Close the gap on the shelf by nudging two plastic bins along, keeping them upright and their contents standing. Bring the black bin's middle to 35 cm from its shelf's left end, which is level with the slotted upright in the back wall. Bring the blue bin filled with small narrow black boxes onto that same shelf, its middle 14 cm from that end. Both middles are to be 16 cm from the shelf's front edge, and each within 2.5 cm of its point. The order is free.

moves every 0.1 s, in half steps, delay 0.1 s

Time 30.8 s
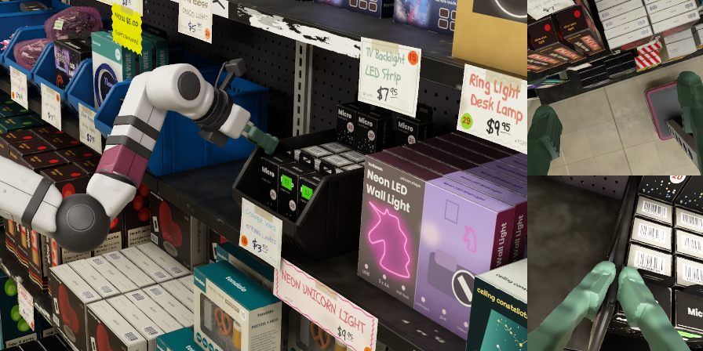C521 R506625594566557548559500419003e436638542 L345596681538590521550499414100e272571686

R500498500
R500490500
R498480501
R495472498
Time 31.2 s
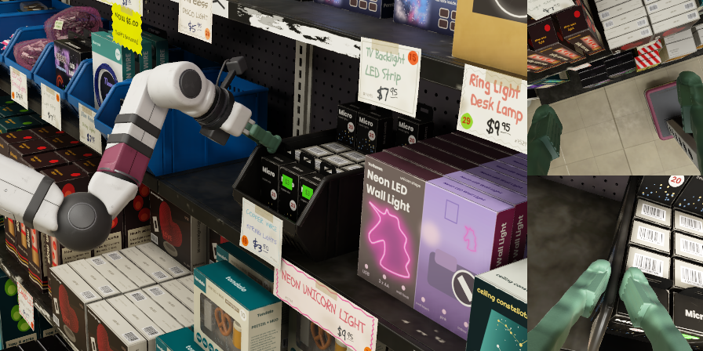C521 R506623595566557549559500420013e436637541 L345596681538590521550499414100e272571686

R492466496500500500511
R493470504501500497500
R496482518502498495500
R498492537504496494500
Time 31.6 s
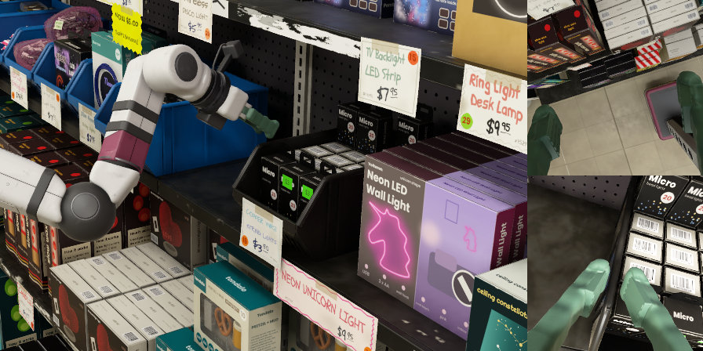C521 R504617595567556549560500420013e438634542 L345596681538590521550499414100e272571686

R501500552505498496500
R501512570505504502500
R496520582503508508500
R480522589501508508500
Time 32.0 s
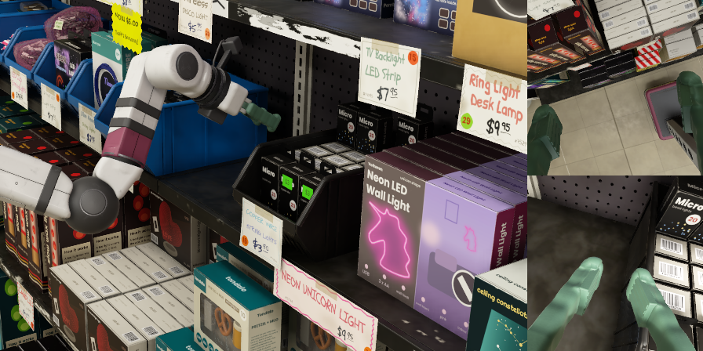C521 R505618608567554551559503419024e437636554 L345596681538590522550499414100e272571686

R462518593
R448514588499496498500
R439510580497492492500
R438508572497494492500
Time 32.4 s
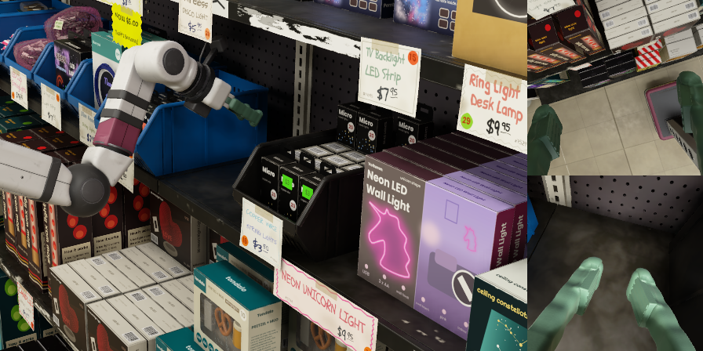C521 R495622628566555550559503419024e430639576 L345596681538590521551499414100e272571686

R444508566498498494500
R456504555499502496500
R467498545
R477496531501502502500
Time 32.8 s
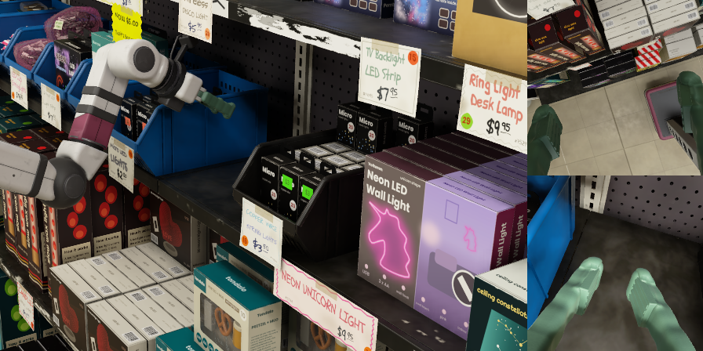C521 R484623642568553550560499420024e418642591 L345596681538590521550499414100e272571686

R486498520
hold
R500500500
hold
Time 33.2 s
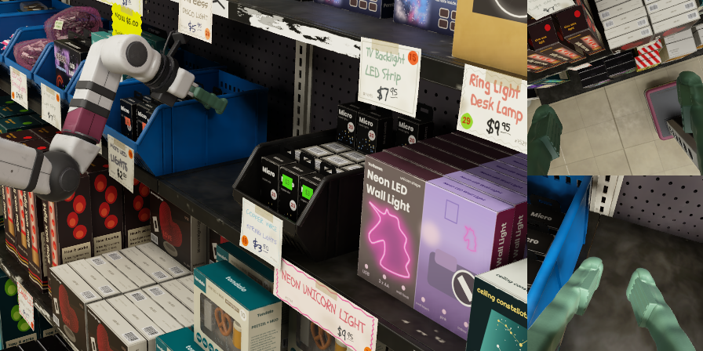C521 R481622646568554550559500419024e414641596 L345596681538590521550499414100e272571686

hold
R496496506
R489494512
R482490521498502501500
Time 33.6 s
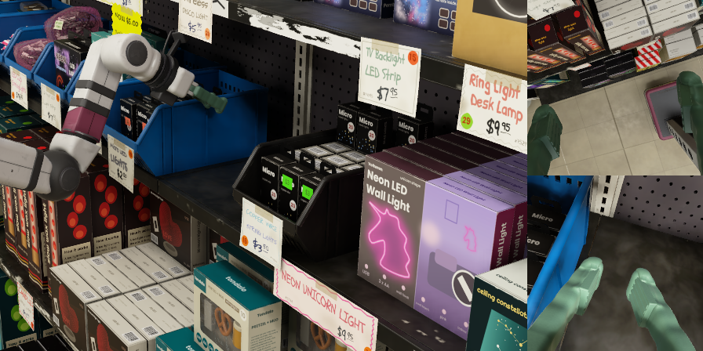C521 R481622646568554550559500419024e414641596 L345596681538590521550499414100e272571686

R474484528501502502500
R469484532501502502500
R467490533
R472494529
